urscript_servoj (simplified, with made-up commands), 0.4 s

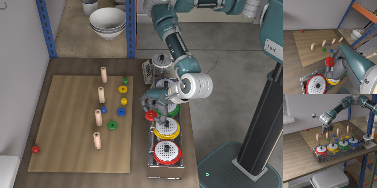R joints 101 26 -109 99 74 -107 165, 556 -119 202, 24 0 -97, 1 -100 1, 19, tips 17 23 107, 17 70 108, 6 43 67, -10 41 60, -21 41 54. Torso joints 774. Base. Camera 1025 391 1047, -44 -52 -73, -77 64 1
servoj([1.7703, 0.4548, -1.9017, 1.7357, 1.2976, -1.8615, 2.8721])
rq_move(204)
set_thumb([0.017, 0.023, 0.107])
set_index([0.017, 0.070, 0.108])
set_middle([0.006, 0.043, 0.067])
set_ring([-0.010, 0.041, 0.060])
set_little([-0.021, 0.041, 0.054])
set_torso([0.774])
set_base([0.000, 0.000, 0.0000])

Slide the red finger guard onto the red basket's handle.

servoj([1.7623, 0.3710, -1.8910, 1.7070, 1.2838, -1.8371, 2.8418])
rq_move(212)
set_thumb([0.017, 0.024, 0.106])
set_index([0.018, 0.066, 0.107])
set_little([-0.020, 0.040, 0.055])
